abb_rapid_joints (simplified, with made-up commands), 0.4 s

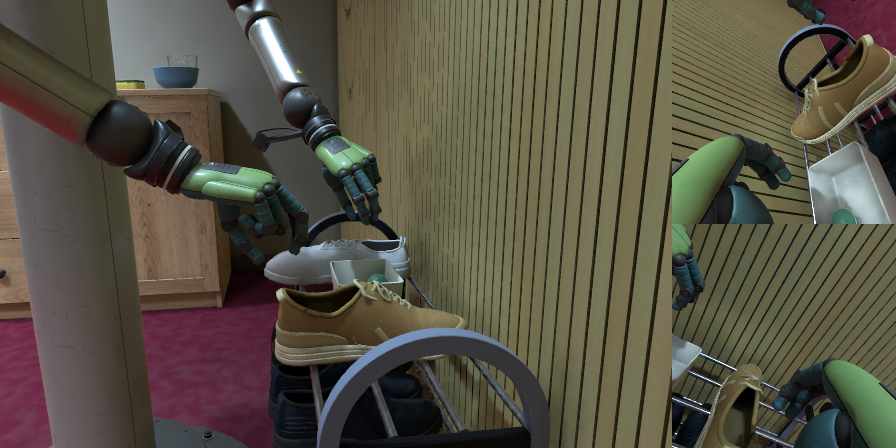R joints -8 20 -53 76 104 28 -68, 329 -58 558, 30 20 -93, 93 16 33, 34, tips 15 23 124, 23 72 126, 6 71 125, -10 40 67, -21 39 60. L joints 13 39 -71 75 -49 -11 67, 392 193 551, 33 11 -94, -58 81 -11, 50, tips 15 -14 124, 21 -79 125, 4 -80 125, -9 -33 67, -20 -34 63. Camera 536 -641 727, -21 95 -22, 98 21 -2
T_ROB_R: MoveAbsJ [-7.9,20.4,-53.5,76.2,103.5,28.3,-68.0], v10, fine, tool0;
T_ROB_R: g_MoveTo 33.8;
T_ROB_R: Set_thumb [15.2,22.6,123.9];
T_ROB_R: Set_index [23.4,71.6,125.7];
T_ROB_R: Set_middle [5.9,71.3,124.8];
T_ROB_R: Set_ring [-9.8,40.4,66.5];
T_ROB_R: Set_little [-21.4,38.9,60.1];
T_ROB_L: MoveAbsJ [12.8,39.0,-70.7,75.3,-49.1,-11.2,67.1], v10, fine, tool0;
T_ROB_L: g_MoveTo 50.0;
T_ROB_L: Set_thumb [14.6,-14.4,124.5];
T_ROB_L: Set_index [21.3,-79.2,125.3];
T_ROB_L: Set_middle [4.0,-79.5,125.2];
T_ROB_L: Set_ring [-9.4,-33.1,67.4];
T_ROB_L: Set_little [-19.7,-33.7,62.9];

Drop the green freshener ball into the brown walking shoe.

T_ROB_R: MoveAbsJ [-7.2,16.8,-55.1,73.3,107.0,30.5,-79.1], v80, fine, tool0;
T_ROB_R: g_MoveTo 34.2;
T_ROB_R: Set_thumb [15.3,22.3,124.0];
T_ROB_R: Set_index [23.4,71.6,125.8];
T_ROB_R: Set_middle [6.0,70.7,124.9];
T_ROB_R: Set_ring [-9.9,40.1,66.1];
T_ROB_R: Set_little [-21.2,38.9,60.2];
T_ROB_L: MoveAbsJ [19.0,35.5,-82.8,72.0,-44.5,-20.9,58.0], v150, fine, tool0;
T_ROB_L: g_MoveTo 49.8;
T_ROB_L: Set_thumb [14.6,-14.5,124.5];
T_ROB_L: Set_index [21.3,-79.9,125.6];
T_ROB_L: Set_middle [4.0,-79.4,125.2];
T_ROB_L: Set_ring [-9.3,-32.3,68.1];
T_ROB_L: Set_little [-18.7,-33.5,62.0];
